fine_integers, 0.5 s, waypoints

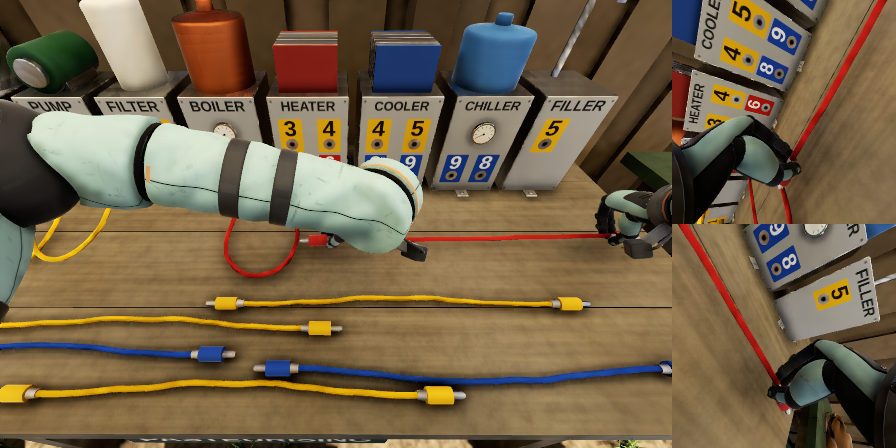R 568 -452 44, 6 -34 -94, 100 3 5, 7, tips 13 29 104, 17 47 105, 3 50 106. L 563 7 43, 5 35 -94, -100 2 -5, 7, tips 14 -28 104, 16 -46 106, 3 -50 105. Base. Head 0 27. Camera 252 -3 392, 70 0 -71, 0 -100 0
56805,-45206,4362,19876,20239,-2980,680,1318,2925,10440,1724,4687,10529,345,5043,10558,56348,687,4321,-19975,20145,3054,704,1355,-2826,10405,1645,-4597,10576,332,-4984,10533,0,0,0,6,4735

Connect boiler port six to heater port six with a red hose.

56362,-41195,12648,14377,24122,-1875,0,1435,4834,9710,1654,3442,10061,333,4281,10275,56078,1879,12623,-14487,24052,1911,24,1459,-4574,9787,1676,-3195,10036,322,-4483,10330,4,-7,0,20,4744
